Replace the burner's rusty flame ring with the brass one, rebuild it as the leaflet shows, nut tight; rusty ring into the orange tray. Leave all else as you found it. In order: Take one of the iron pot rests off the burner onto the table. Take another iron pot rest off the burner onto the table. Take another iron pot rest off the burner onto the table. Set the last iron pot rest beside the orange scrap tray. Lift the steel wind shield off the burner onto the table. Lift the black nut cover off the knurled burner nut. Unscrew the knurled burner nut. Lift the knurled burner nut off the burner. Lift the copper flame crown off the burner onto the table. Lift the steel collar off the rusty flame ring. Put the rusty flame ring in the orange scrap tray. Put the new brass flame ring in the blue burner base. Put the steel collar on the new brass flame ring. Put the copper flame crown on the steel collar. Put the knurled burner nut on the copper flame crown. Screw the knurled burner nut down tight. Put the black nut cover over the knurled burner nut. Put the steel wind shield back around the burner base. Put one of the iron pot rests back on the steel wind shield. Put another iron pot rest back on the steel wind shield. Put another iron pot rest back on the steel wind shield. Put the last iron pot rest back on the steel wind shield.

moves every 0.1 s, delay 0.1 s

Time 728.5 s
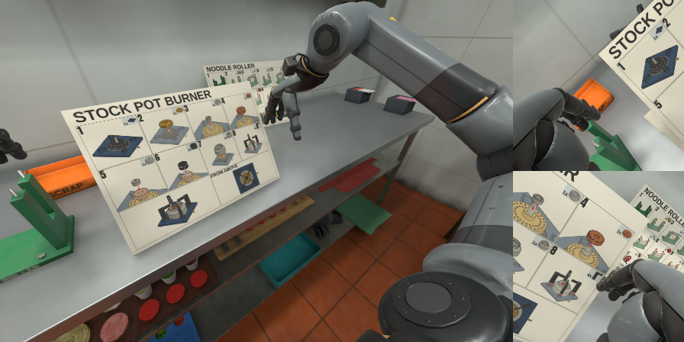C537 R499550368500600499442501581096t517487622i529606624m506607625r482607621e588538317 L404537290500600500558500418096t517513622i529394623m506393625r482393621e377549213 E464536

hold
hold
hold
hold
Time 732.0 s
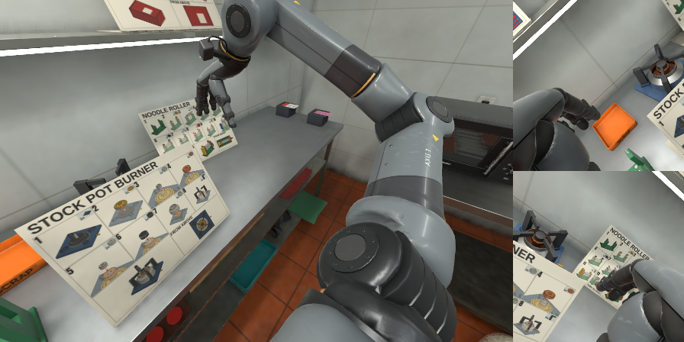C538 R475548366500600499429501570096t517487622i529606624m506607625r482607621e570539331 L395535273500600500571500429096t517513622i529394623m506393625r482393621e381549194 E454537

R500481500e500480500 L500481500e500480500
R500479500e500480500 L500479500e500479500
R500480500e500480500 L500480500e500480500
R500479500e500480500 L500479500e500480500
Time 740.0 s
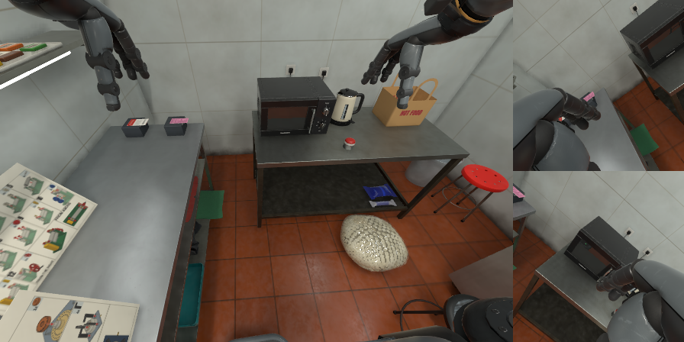C547 R568546351500600499488501599096t517487622i529606623m506607625r482607621e619533265 L448533330500600500511500401096t517513622i529394623m506393625r482393621e385544272 E493546

B514499438
B513499442
B511499447
B510499451
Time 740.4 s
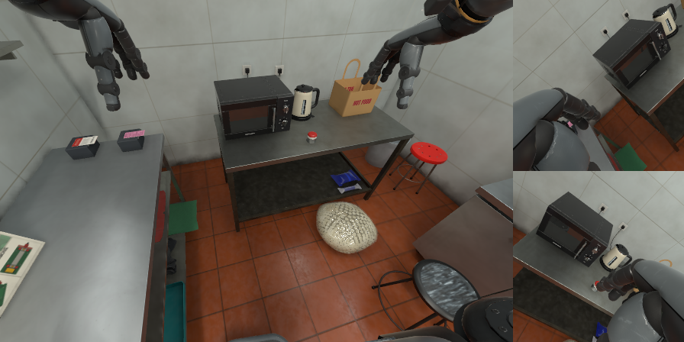C547 R568546351500600499488501599096t517487622i529606623m506607625r482607621e620533263 L448533330500600500511500401096t517513622i529394623m506393625r482393621e386544276 E493546

B510499455
L499500499 B508499460
R499500500 B507499466
B506499471
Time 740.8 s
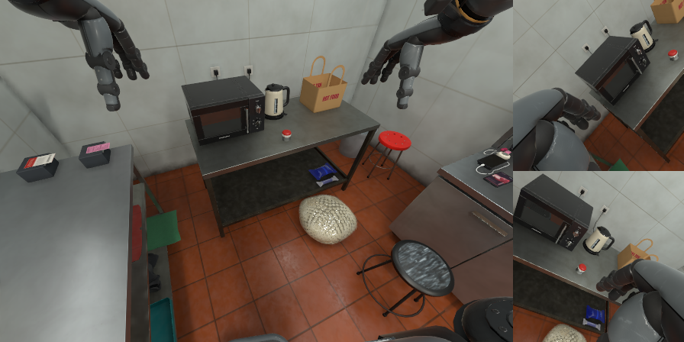C547 R568546352500600499488501599096t517487622i529606623m506607625r482607621e620534264 L448533330500600500511500401096t517513622i529394623m506393625r482393621e386544274 E493546

L499499499 B505499477
B503499482
R498499500 L498500498 B502499488
hold
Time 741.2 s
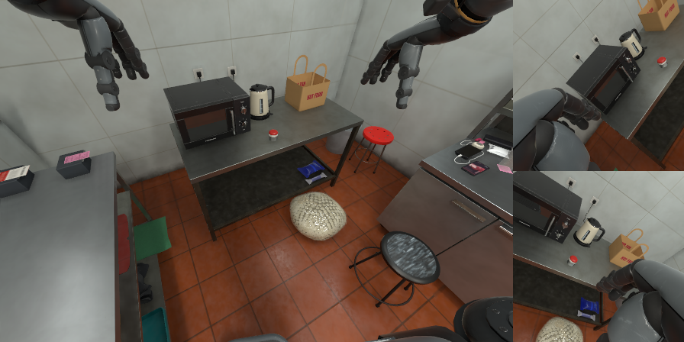C547 R568546352500600499488501599096t517487622i529606623m506607625r482607621e620534264 L447533330500600500511500401096t517513622i529394623m506393625r482393621e386544275 E493546

B495499502
B483499509
B469499515
L499497492 B458499517
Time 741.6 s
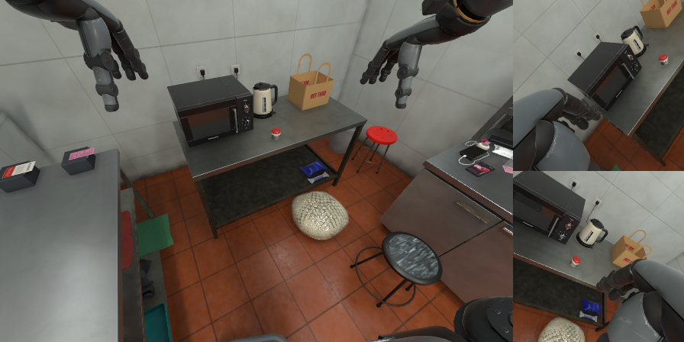C547 R568547351500600498488502599096t517487622i529606623m506607625r482607621e620534261 L447534329500600499511499401096t517513622i529394623m506393625r482393621e386544273 E493546

B449499521
B442499526
B440499528
B441499529
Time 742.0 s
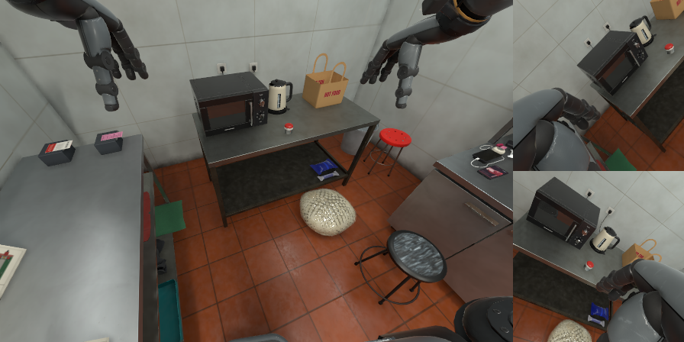C547 R568545352500600499488501599096t517487622i529606623m506607625r482607621e620534265 L447533330500600500511500401096t517513622i529394623m506393625r482393621e386544276 E493546

R500502503 L500501503 B446499528
B454499524
B464500518
R501501503 B476500510
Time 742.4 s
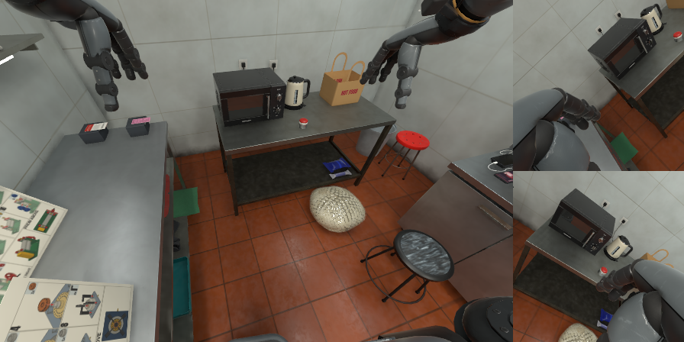C546 R568545352500600499488501599096t517487622i529606623m506607625r482607621e621534265 L447533330500600501511501401096t517513622i529394623m506393625r482393621e386544277 E493546

B490500504
B505500509
B518501526
R498503509 B528502548
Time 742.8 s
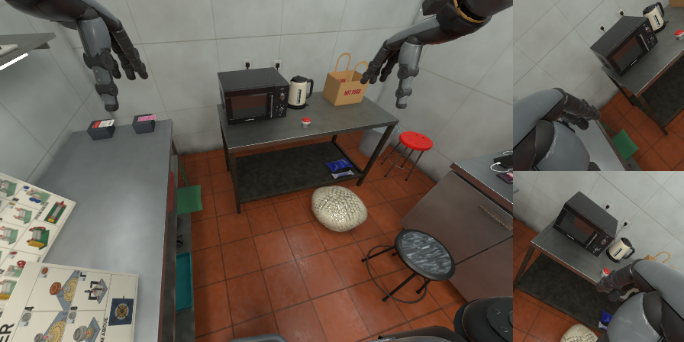C546 R568545352499600500488500599096t517487622i529606623m506607625r482607621e619534266 L447532330500600501511501401096t517513622i529394623m506393625r482393621e385545277 E493546

R494502508 L494503507 B535503563
B539503566
B537503560
B531502549
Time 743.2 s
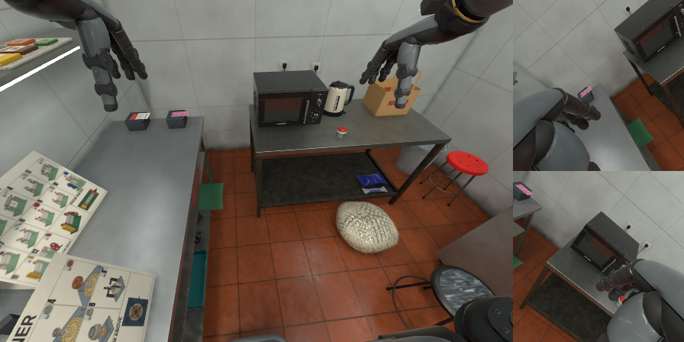C547 R568546352500600499488501599096t517487622i529606623m506607625r482607621e621534263 L447533329500600500511500401096t517513622i529394623m506393625r482393621e387544274 E493546

B521502532
L506497493 B509501513
R506498492 L506497493
hold
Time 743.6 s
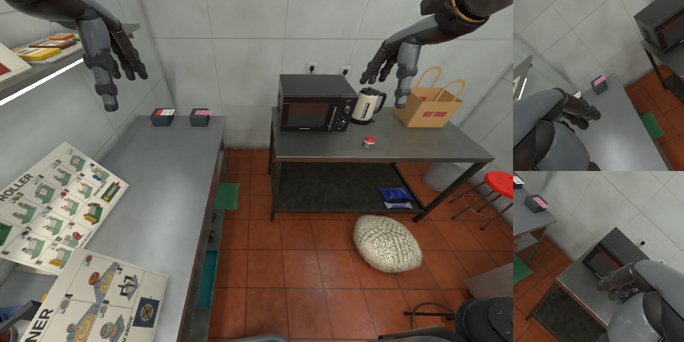C547 R568546352500600499488501599096t517487622i529606623m506607625r482607621e621534263 L447533330501600500511500401096t517513622i529394623m506393625r482393621e386544275 E493546

hold
hold
hold
hold
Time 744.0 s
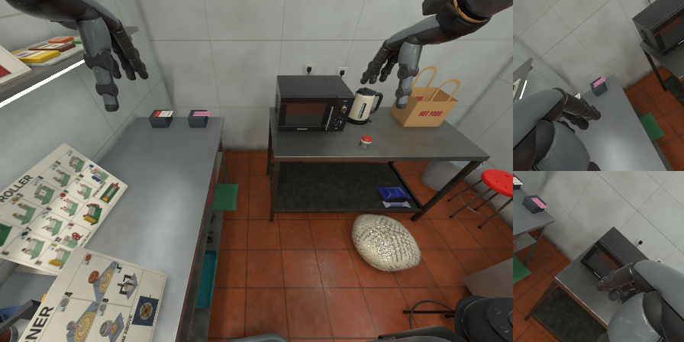C547 R568546352500600499488501599096t517487622i529606623m506607625r482607621e620534264 L447533330500600500511500401096t517513622i529394623m506393625r482393621e386544275 E493546

hold
L502498497
hold
L500500499 B500500500 E502500
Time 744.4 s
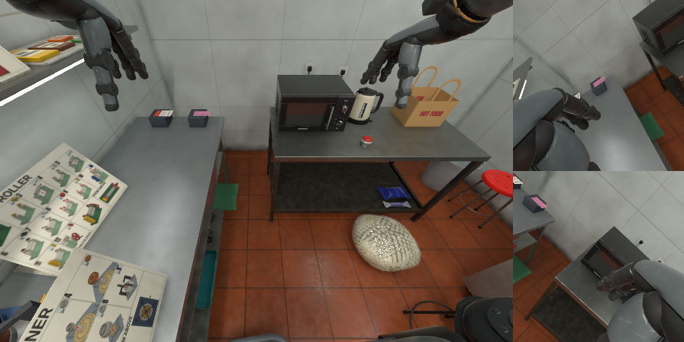C547 R568546352500600499488501599096t517487622i529606623m506607625r482607621e620534264 L447533330500600500511500401096t517513622i529394623m506393625r482393621e386544276 E493546

E517499
E544498
E578496
E608495
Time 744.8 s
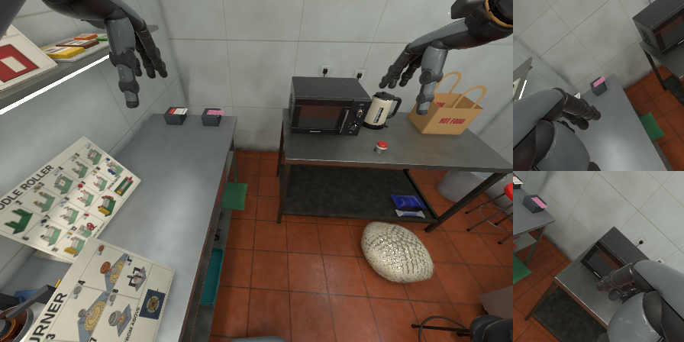C546 R587546339500600499504501600096t517487622i529606623m506607625r482607621e625534244 L464533336500600500495500400096t517513622i529394623m506393625r482393621e395545292 E502545

E630494
E640494
E636494
E620494
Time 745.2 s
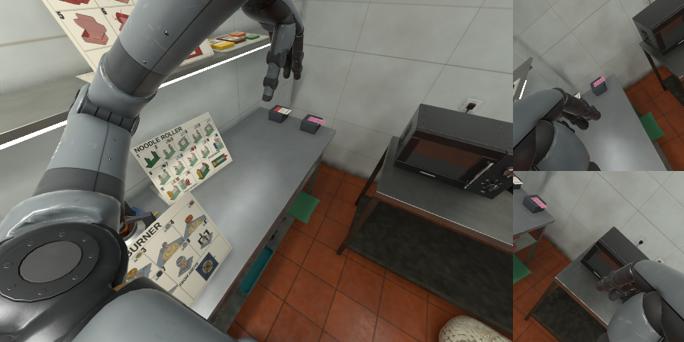C545 R633546273499600499558501581096t517487622i529606623m506607625r482607621e613535173 L529534338500600500441500419096t517513622i529394623m506393625r482393621e448545339 E536544

E592496
E557497
hold
hold
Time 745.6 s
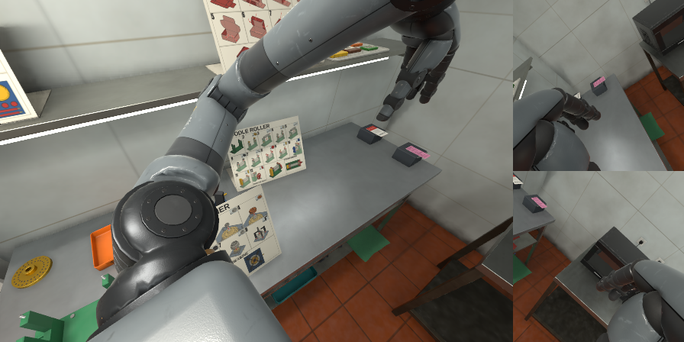C544 R641547228499600500581501559096t517487622i529606623m506607625r482607621e590535139 L563534323500600500418500442096t517513622i529394623m506393625r482393621e486546349 E554543

hold
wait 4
Lr500501500
Lr502518501
Lr504547491
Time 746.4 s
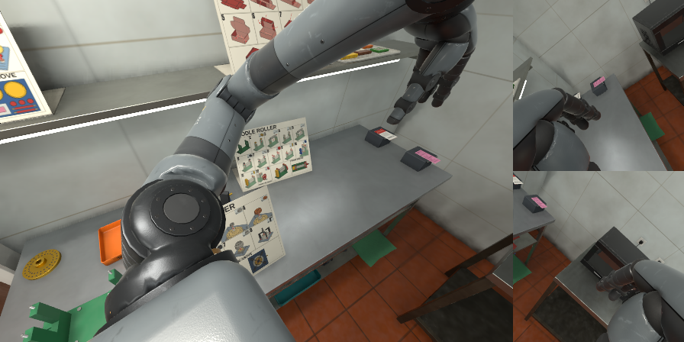C544 R641547226499600500582501558096t517487622i529606623m506607625r482607621e589535138 L564534322500600500418500443096t517513622i529394623m506393625r482394621e487546350 E554543

Lr505563462
Lr503548446
hold
Lr500503479
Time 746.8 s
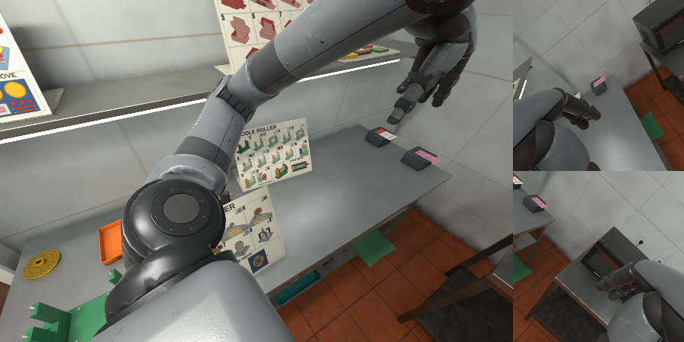C544 R641547226499600500582501558096t517487622i529606623m506607625r482607621e589535138 L564534322500600500418500443096t517513622i529394623m506393625r487460573e487546350 E554543

Lr500500494
L500501501t500498501i500502501m500502500
L498507505t500493502i499507501m500508500e489500501
L495516510500499500500t500489502i499511501m500512500e473497502
